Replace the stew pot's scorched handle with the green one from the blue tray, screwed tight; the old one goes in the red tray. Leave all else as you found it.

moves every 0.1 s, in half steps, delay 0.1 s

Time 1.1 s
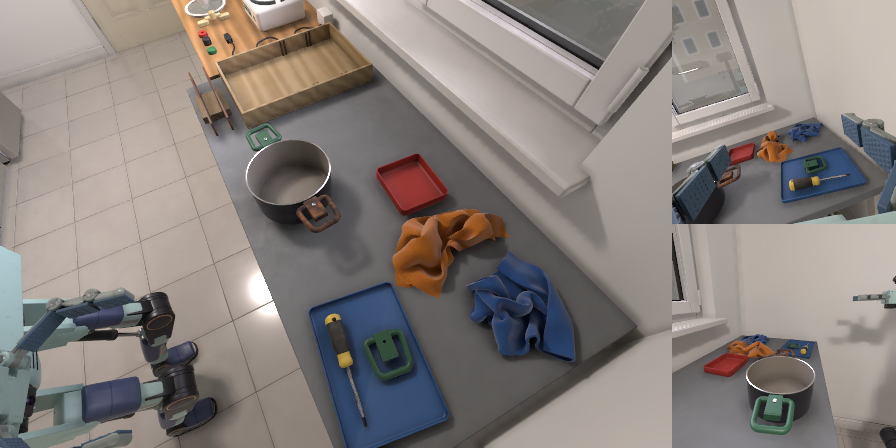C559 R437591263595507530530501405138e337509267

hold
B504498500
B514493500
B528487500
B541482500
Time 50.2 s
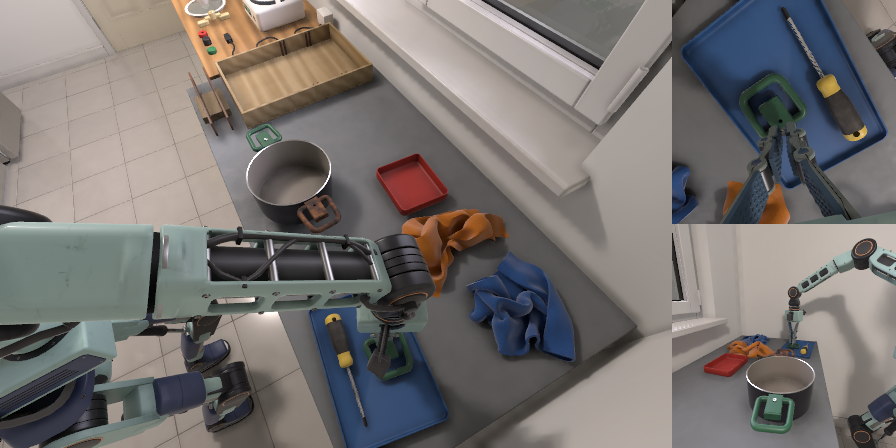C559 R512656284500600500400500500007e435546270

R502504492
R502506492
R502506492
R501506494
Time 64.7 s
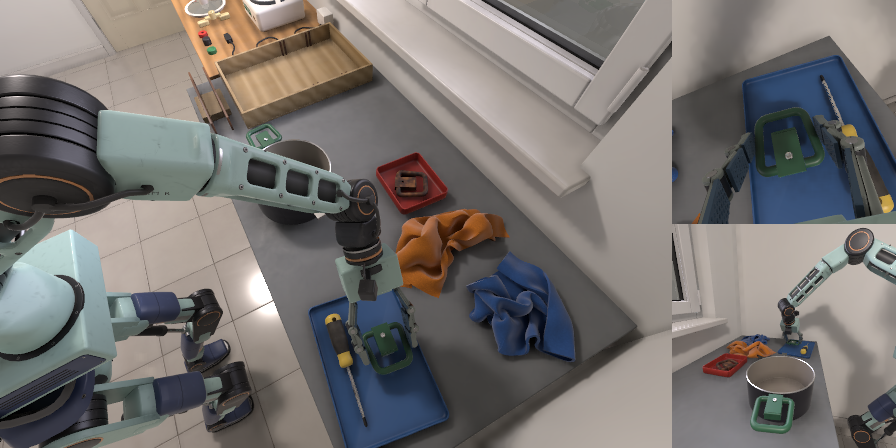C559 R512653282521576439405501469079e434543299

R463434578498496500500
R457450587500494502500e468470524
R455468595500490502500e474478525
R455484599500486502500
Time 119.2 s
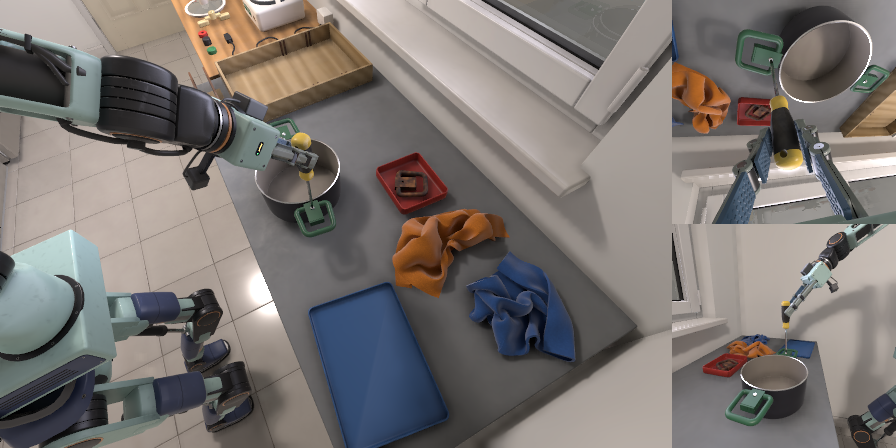C559 R477604349540578548423500564032e376507291

hold
hold
R502500500500492500500
R504498501500486500500
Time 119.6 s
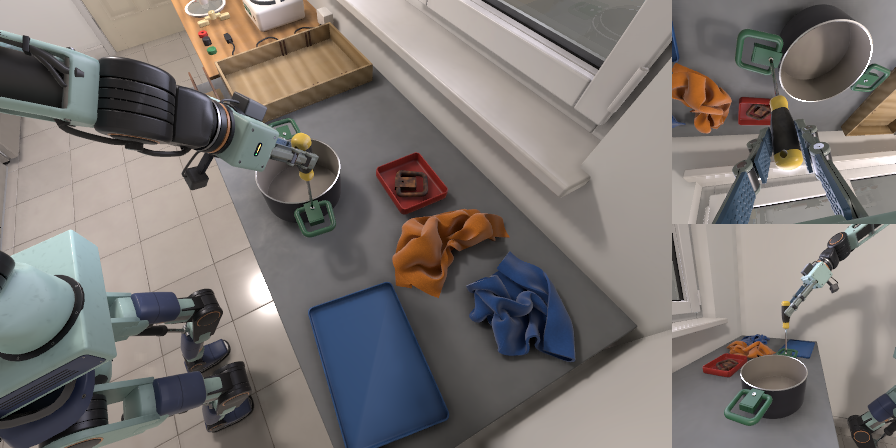C559 R477604349540578548423500563032e376507291

R504490501
R500478500498498498500
R499464496493498496500
R502460492484496497500
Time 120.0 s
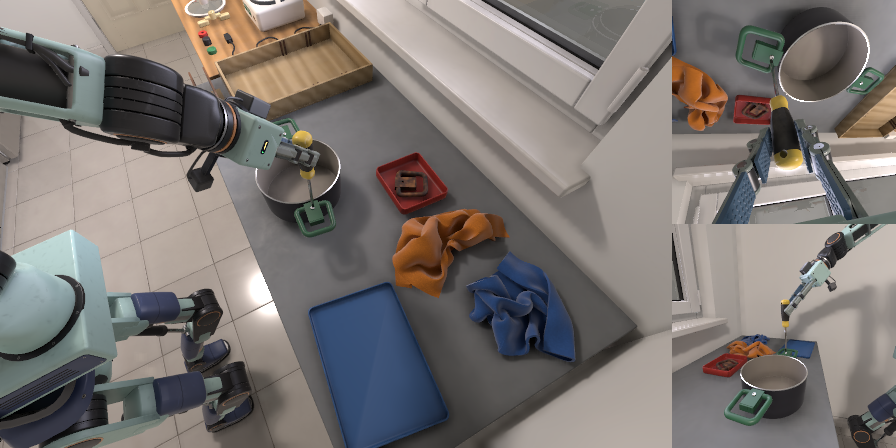C559 R477600348538578550419501559032e375506291

R508472481470494496500
R513488468460492496500
R517500461456490495500
R518508455458490495500
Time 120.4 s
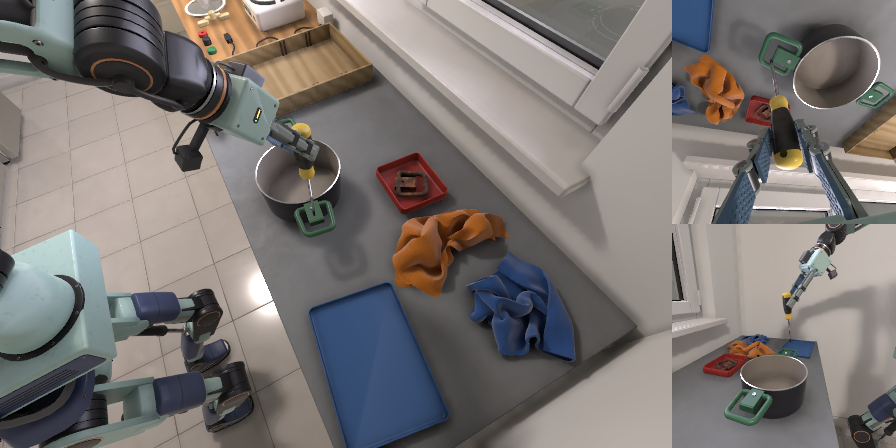C559 R479595343538587532417517552032e375506292

R516512446462488496500
R516518442464486498500
R520522437465486503500
R518524434467486503500
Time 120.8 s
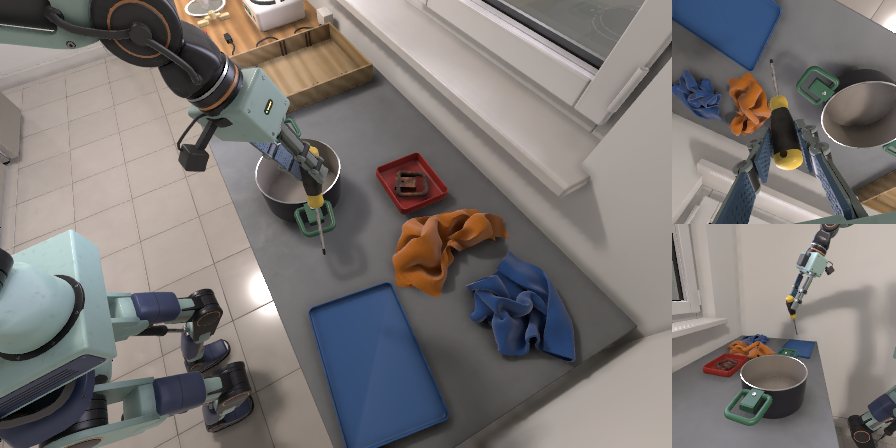C559 R483599331537592509413532537032e380507293

R514526432467484503500
R514528432466484505500
R517530428466486505500
R516532424468486506500
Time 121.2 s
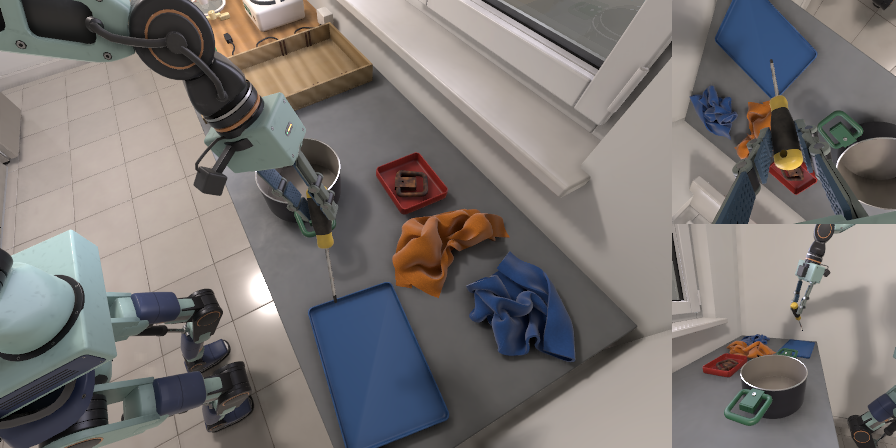C559 R486605316534593490408535518032e387509293

R514532423468486506500
R515536421468486507500
R514550423463484511500
R511564427461484512500
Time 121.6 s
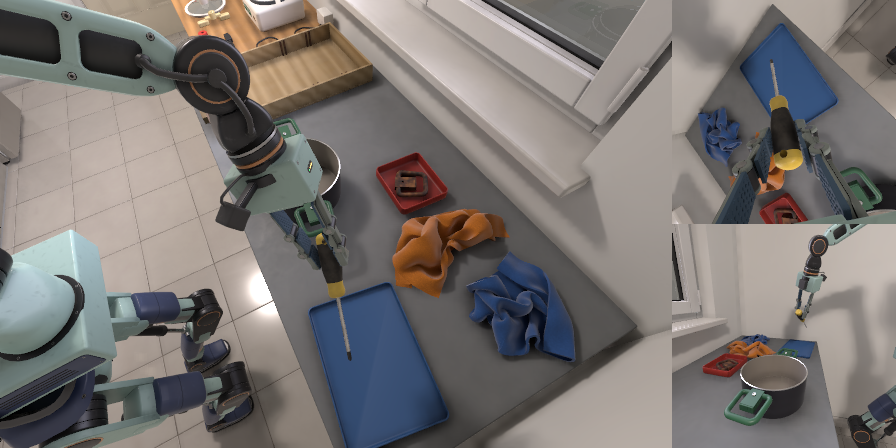C559 R490613299531590471405532499032e395512294

R508580442460484514500
R500594459460484514500
R494602480462484514500
R490606498464486515500
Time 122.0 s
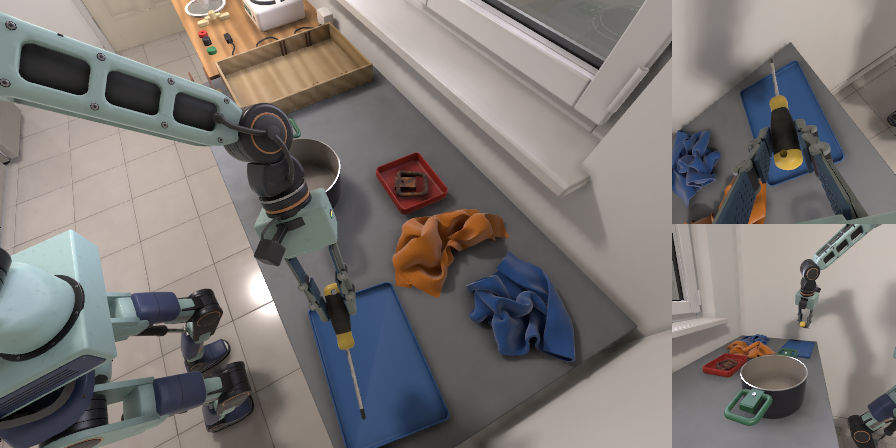C559 R491631287526582448404518480032e410521302

R489604504468488514500e575570551
R491594506475490513500
R493574503484494509500
R496554501493496505500
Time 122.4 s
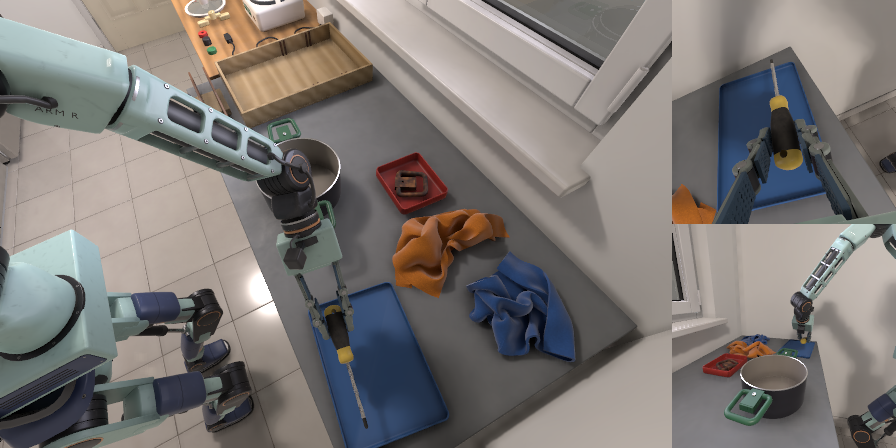C559 R489653288523571433405502470032e424536312

R496530499498498502500
hold
hold
R500500502
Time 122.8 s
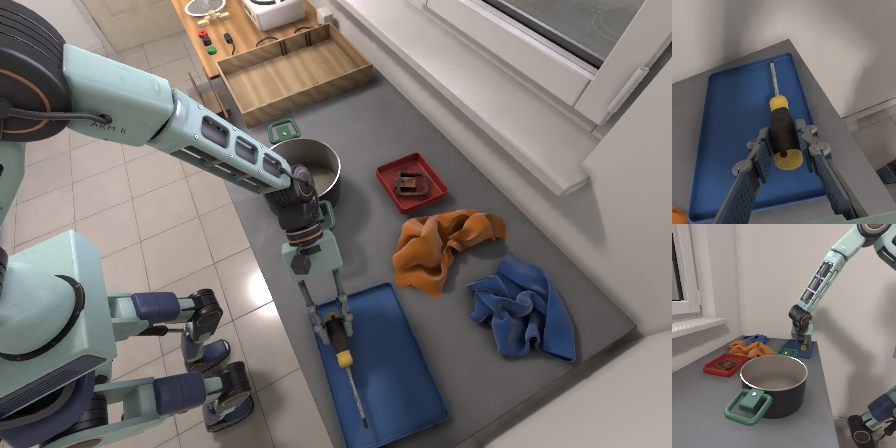C559 R489658288523570432405500468032e426538313

R500502502
R500512502
R500518502502500500500
R500520500
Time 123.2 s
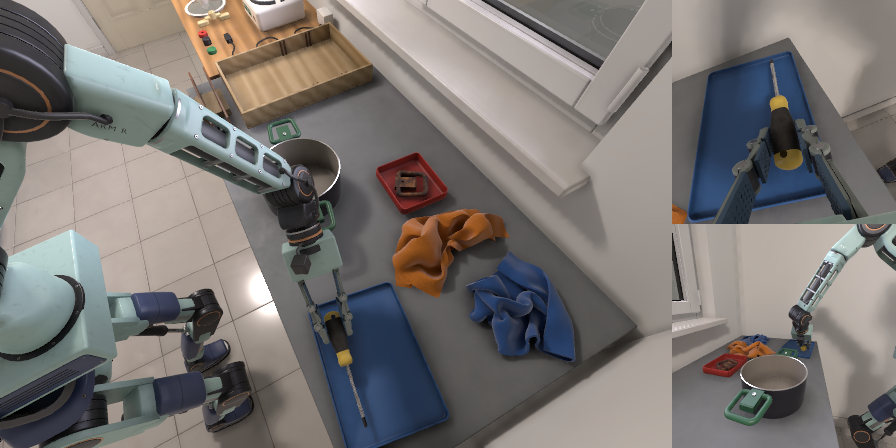C559 R489660288523570432405500468032e427539314

R500516500
R500512500
R500508502
hold
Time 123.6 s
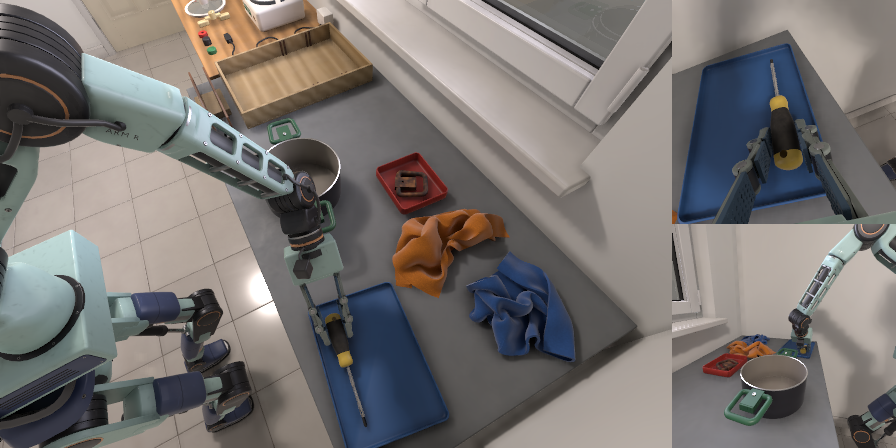C559 R489663288523570433405500468032e428541314

hold
hold
R500500500500500502513
hold
R500502500500500500500
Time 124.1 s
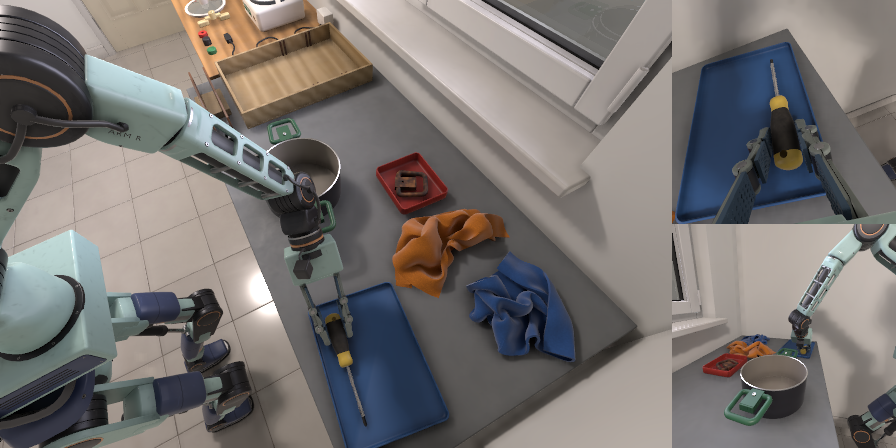C559 R489663288522571433405500468036e429541314

hold
R500486500
R500460500
R493432496500500500540
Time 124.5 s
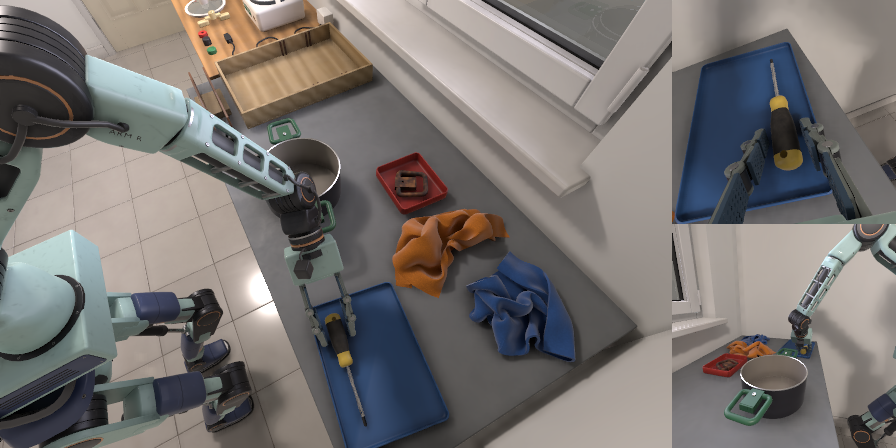C559 R489661288523570433405500468045e427539313

R480414490500500500540
R466406485500500500540
R455408480498502500540
R455422480498502500540
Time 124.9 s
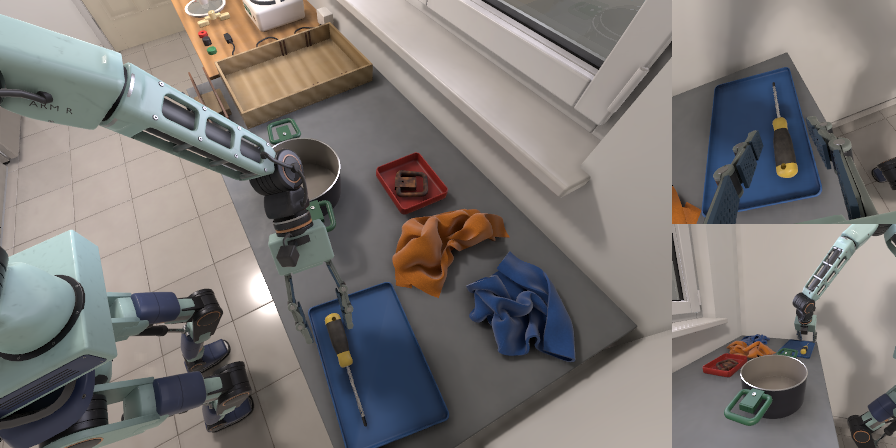C559 R483642286523571433405501468076e413525308

R464442484500500502540
R478462489500500502540
R491484496
hold
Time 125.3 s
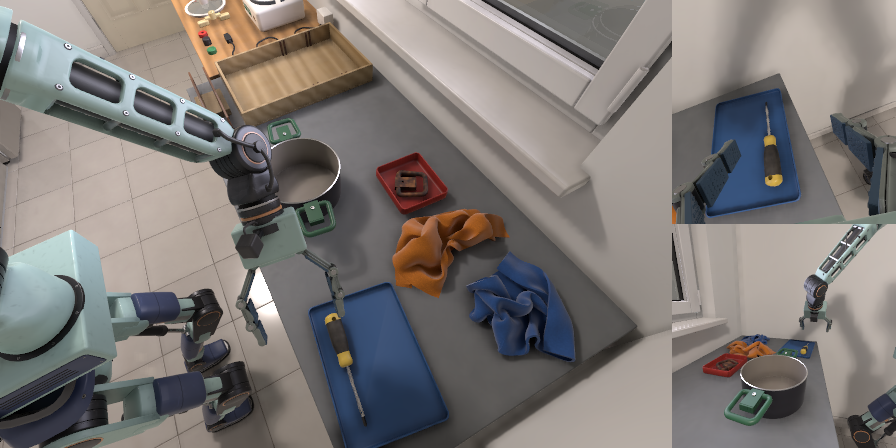C559 R476631283523571433405501467132e405518304

hold
hold
hold
hold
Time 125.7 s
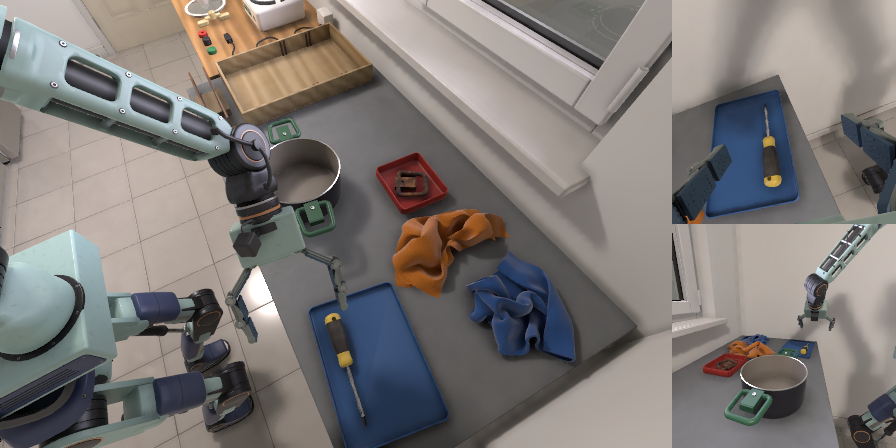C559 R476631283523571433405500468137e405519304

hold
hold
hold
hold
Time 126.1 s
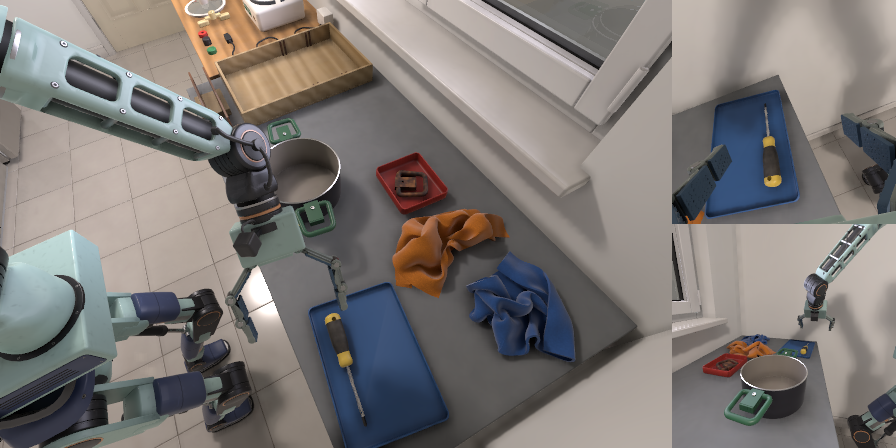C559 R476631283523571433405500468137e405519304

hold
hold
hold
hold
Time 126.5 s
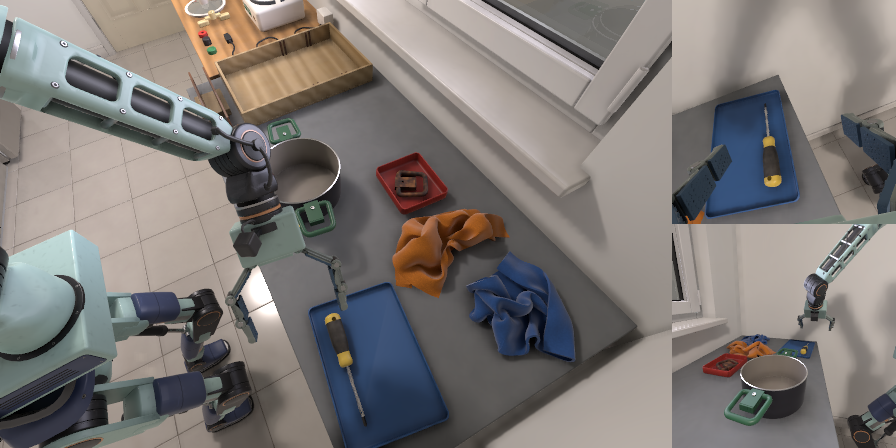C559 R476631283523571433405500468137e405519304

done
